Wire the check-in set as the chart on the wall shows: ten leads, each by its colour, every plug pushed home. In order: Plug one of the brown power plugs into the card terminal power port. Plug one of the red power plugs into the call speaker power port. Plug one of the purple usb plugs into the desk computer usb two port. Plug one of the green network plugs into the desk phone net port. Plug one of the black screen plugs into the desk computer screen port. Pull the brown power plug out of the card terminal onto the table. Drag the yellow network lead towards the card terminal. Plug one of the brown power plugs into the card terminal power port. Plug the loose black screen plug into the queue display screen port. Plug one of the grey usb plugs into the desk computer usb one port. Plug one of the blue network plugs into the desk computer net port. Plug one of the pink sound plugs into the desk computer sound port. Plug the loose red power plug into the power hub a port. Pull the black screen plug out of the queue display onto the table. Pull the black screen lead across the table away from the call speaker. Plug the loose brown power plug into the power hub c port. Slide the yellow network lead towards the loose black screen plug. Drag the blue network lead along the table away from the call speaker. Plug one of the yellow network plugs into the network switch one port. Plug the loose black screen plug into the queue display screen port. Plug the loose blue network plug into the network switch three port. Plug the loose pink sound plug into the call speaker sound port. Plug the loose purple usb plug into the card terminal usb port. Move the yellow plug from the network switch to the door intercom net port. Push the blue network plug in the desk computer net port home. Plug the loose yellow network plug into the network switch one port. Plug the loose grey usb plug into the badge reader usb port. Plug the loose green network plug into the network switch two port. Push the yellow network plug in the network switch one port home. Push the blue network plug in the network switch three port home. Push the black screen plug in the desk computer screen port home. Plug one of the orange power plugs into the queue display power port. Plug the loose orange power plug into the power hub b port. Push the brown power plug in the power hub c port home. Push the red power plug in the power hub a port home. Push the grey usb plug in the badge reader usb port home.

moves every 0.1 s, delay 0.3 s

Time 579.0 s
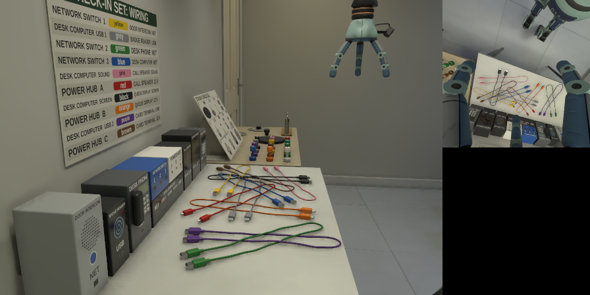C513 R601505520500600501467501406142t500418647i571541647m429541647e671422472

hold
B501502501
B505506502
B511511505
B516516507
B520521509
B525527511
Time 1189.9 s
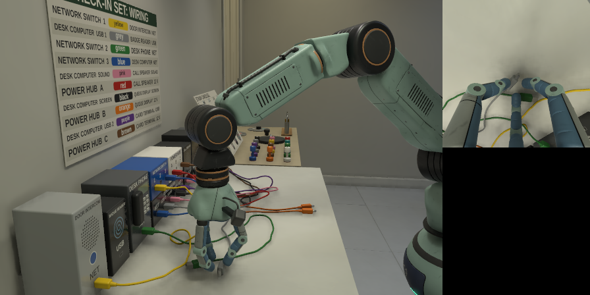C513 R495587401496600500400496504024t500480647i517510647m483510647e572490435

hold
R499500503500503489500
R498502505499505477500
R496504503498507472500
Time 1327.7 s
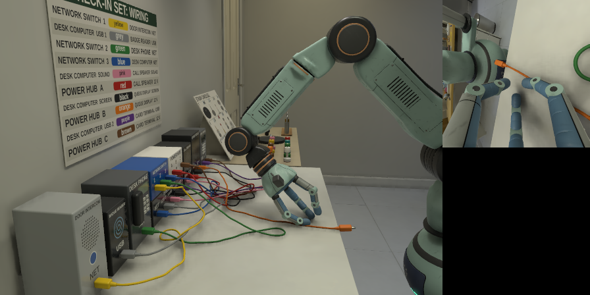C513 R551590456565569469443572540025t500480646i517510647m482510647e573487464

R492501504i503507501
R496501502
R498498501
R499495500
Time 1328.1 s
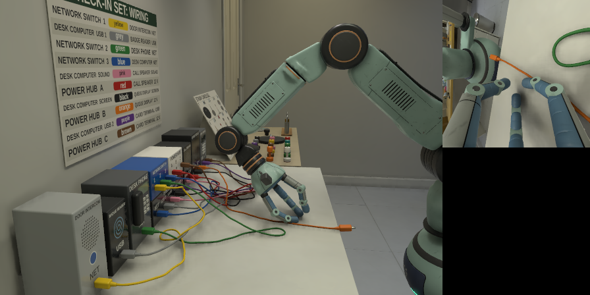C513 R546590459565569469443572540025t500480646i518510647m482510647e570490466

R499490499498500499500
R499487497495500497500i500500499
R499487495493499496500i498496499
R500489493492499496500i498495499
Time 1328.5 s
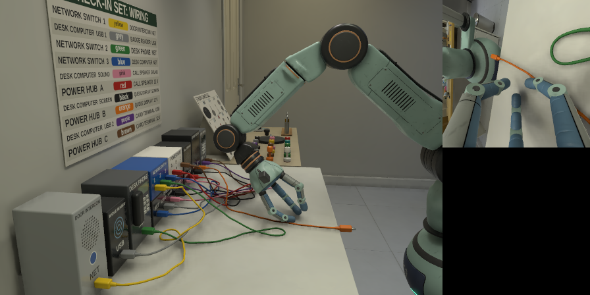C513 R545587459565569468443572540029t500480646i520516648m482510647e571490466

R500492491493499496500
R499495492495499497500i499498500
R499498495497500498500
hold
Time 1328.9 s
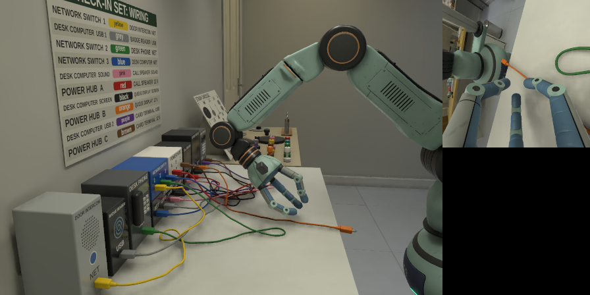C513 R545582456569561462447579531026t500480646i518512647m482510647e570491466

R501500500
hold
R501500499
R511500495502497504500
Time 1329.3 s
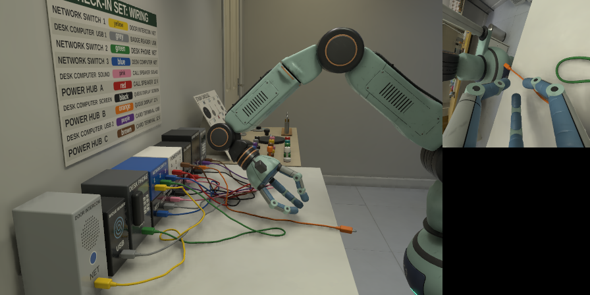C513 R545582454571559461448581529025t500480646i518511647m482510647e569492466

R523499490504495509500
R533499486505493513500
R538501484506492514500
R534503486506492514500
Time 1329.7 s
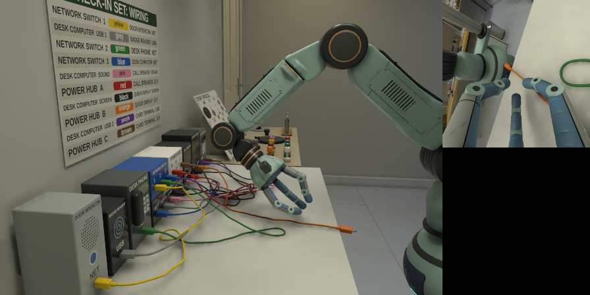C513 R550582452568564465443577529025t500480646i518511647m482510647e574486463

R526504490506492513500
R518503493505494511500
R510502496503496507500
R504502499501498503500
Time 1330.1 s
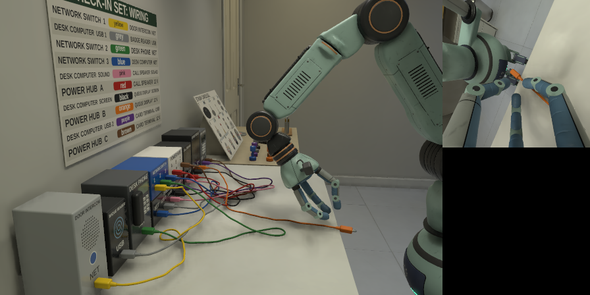C513 R564583447556580479425560527025t500480646i518511647m482510647e591473458

R501501500
hold
hold
R504505498
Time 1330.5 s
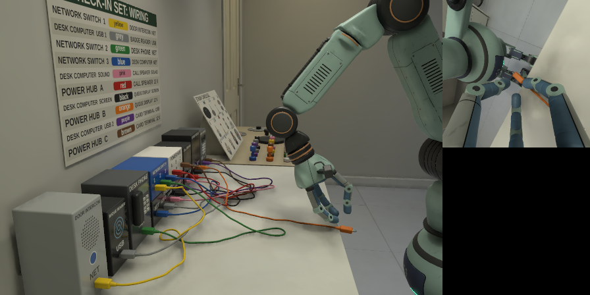C513 R567584446552584483420554526025t500480646i518511647m482510647e596471457

R508510497
R508512497500501500500
R506511497
R505510498
R504509498
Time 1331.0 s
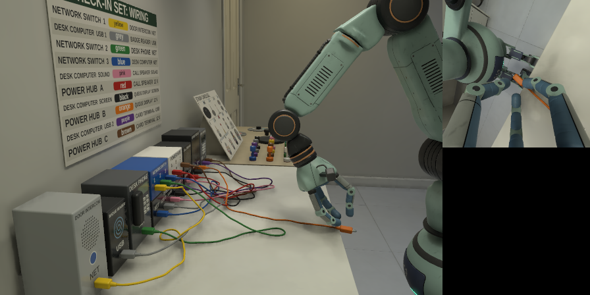C513 R569588445552584483420554526025t500480646i518511647m482510647e595471457

R502506499
R501504500
R500503500
Ri502504501
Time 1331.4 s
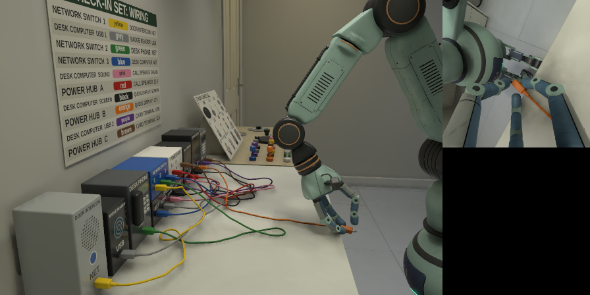C513 R571591444552584483420554526024t500480646i517509646m482510647e594472456

Rt500505500i497501501m504498500
hold
Rt500505500i496501501m505498500
Rt500505500i496500501m505498500
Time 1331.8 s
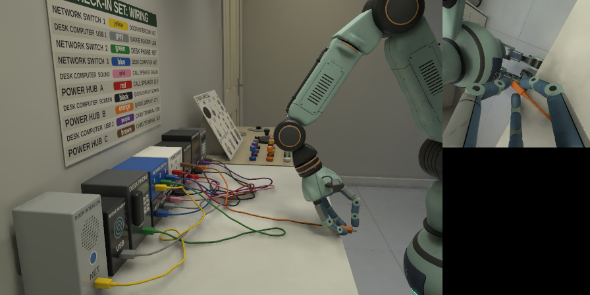C513 R571592444551584483420554526023t500480646i516507645m482509646e594472456

Rt500505500i495500500m505498500
Rt500505500i500503500m500500499
Rt500505500
Rt500502499i494500498m506497497
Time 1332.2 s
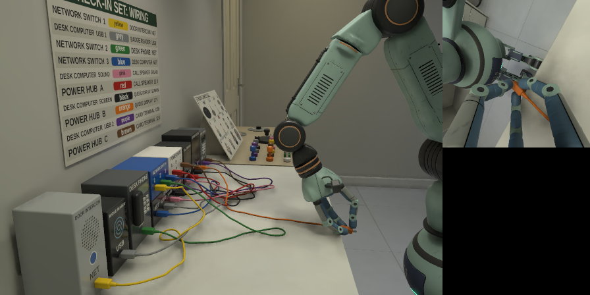C513 R571592444551584483420554526013t500487647i513505647m486507647e593472456

Rt500505496i488495495m513493494
Rt500509494i482492491m519490491
Rt500510495i482492490m519491490
Rt500507496i482494490
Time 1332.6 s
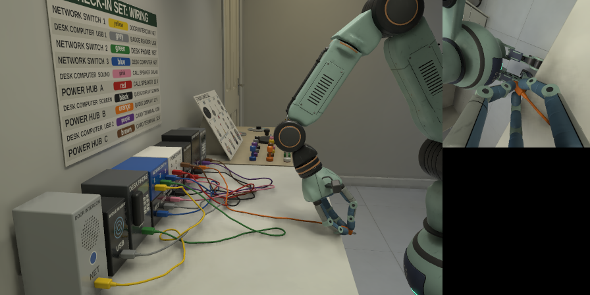C513 R571592444551584483420554526010t500491646i512505646m487507646e593472456

Rm519493489
Ri481494489
Rt500506497
Rm519493489
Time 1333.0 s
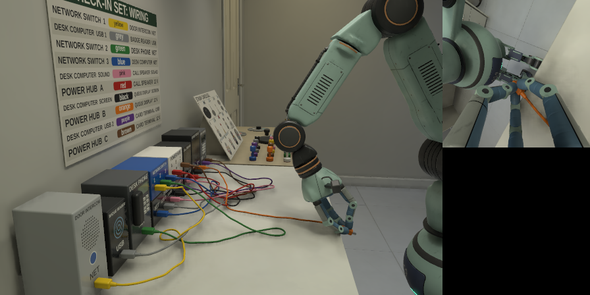C513 R571592444551584483420554526005t500494644i512503646m488505647e593472456

Ri481495489m520494489
hold
Rt500505497i481495490
Ri481496490m519494489
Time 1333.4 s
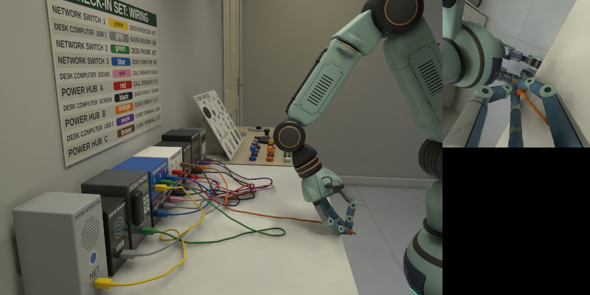C513 R571592444552584483420554526005t500494644i512503646m488505647e593472456

hold
hold
R501499501
R501496502m520495489
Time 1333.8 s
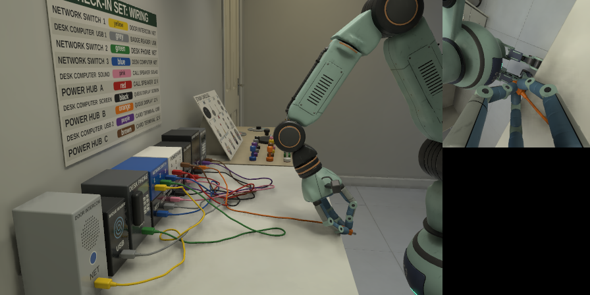C513 R571592444552584483420554526005t500494644i512503646m488506647e593472456

R498485501t500504498i480496489
R494474499500501500500
R488465499499509500500i480497489
R483461501497518500500
R478463503495525499500
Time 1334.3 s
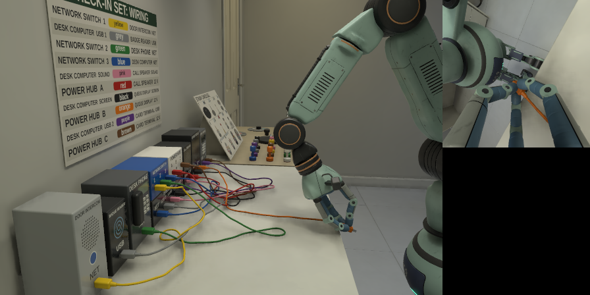C513 R570588444551584483420554526005t500494644i512503646m489506647e597470456

R475466504494529499500t500503499i479497489
R473470506494531500500m520494489
R474475507494531500500
R474479508494531499500
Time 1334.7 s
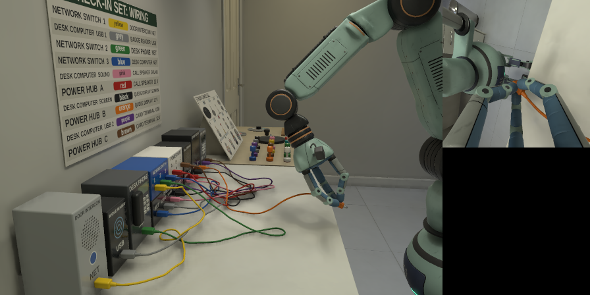C513 R562571444544583464431556546005t500494644i512503646m489507647e604467458

R474482510494531499500i479498489
R474484511494531500500t500502499
R474486512494532500500
R475490513494531500500
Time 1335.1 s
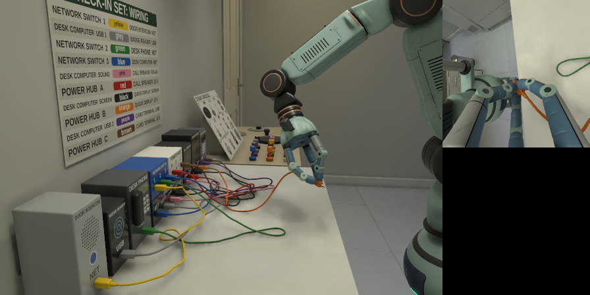C513 R549560448518578440462562568005t500494644i512503646m489507647e607466460

R475492514495531501500i478498488
R475493514495531500500
R476495514494531500500m521494488
R475497516495531500500t500501499
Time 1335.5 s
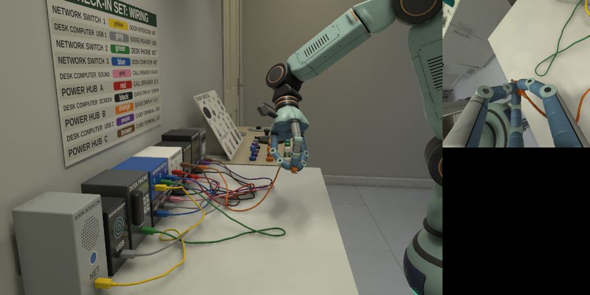C513 R538555452491572431493568573005t500494644i512503646m489507647e610465460

R476498516495530500500
R475500517495531500500
R475502518495532500500t500501500
R475503518495532500500
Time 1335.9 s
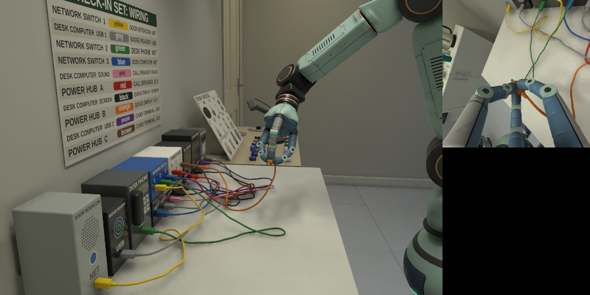C513 R525552460457566439528575560005t500494644i511503646m489507647e614464459

R475504519495531500500
R474506520495531500500
R473508520495532500500
R474509520496531500500
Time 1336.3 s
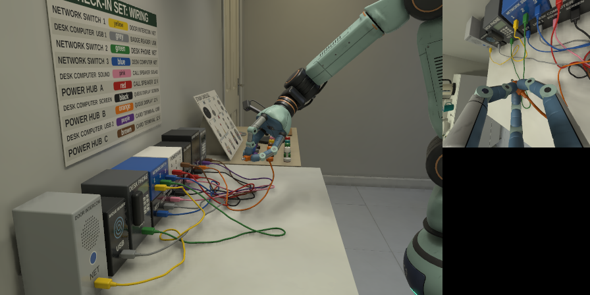C513 R514553468435562457549578538005t500494644i511503646m489507647e615464458

R474510521496530500500
R476511519496526500500
R479510516497522500500
R483508513498517500500m522494487
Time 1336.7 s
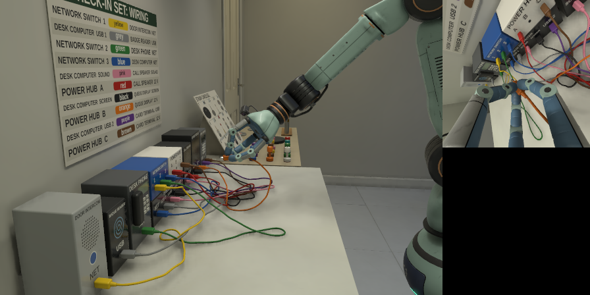C513 R502556478421559486559580505005t500494644i511503646m489507647e612465459

R485508511499513500500t501500500
R480510513499508500500
R475513517499504500500
R474514518500502500500
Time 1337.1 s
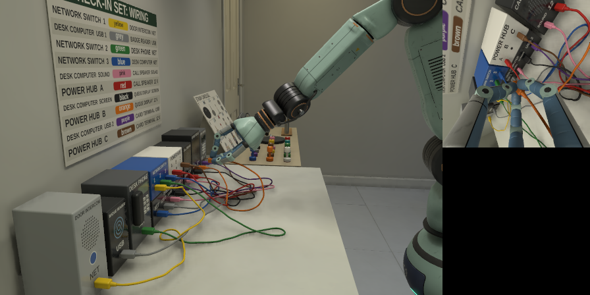C513 R493560486420559507558580482005t500494644i511503646m489507647e606467460

R475513515
R479510511
R484507507
R491503503
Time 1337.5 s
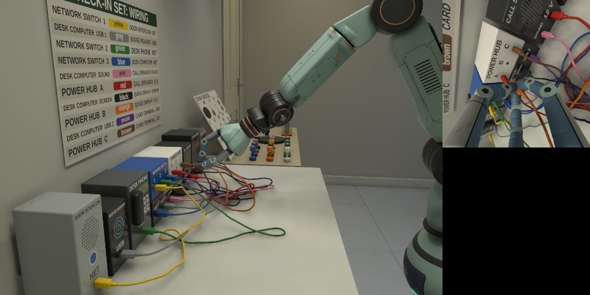C513 R483566493421560511557579478005t500493644i511503646m489507647e594472464

R497500501
hold
hold
R498498501
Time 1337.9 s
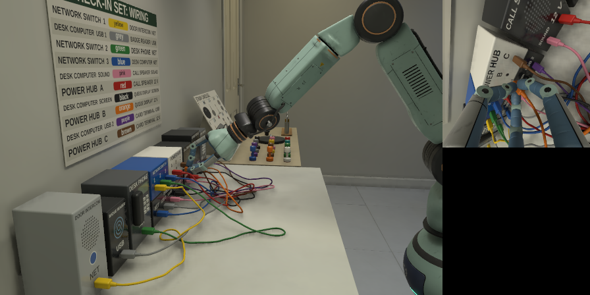C513 R477568495421560511557580478005t500493644i511503646m489507647e590475466

R496496503500500499500
R495497504
R494499503
R494500500500499500500
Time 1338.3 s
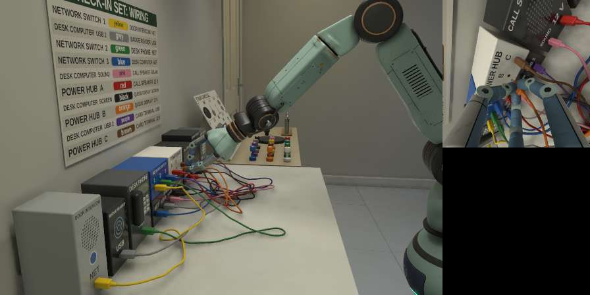C513 R476567496421560511557579478005t500493644i511503646m489507647e590475466

R496502498
R497502498
R497502499
R497502499
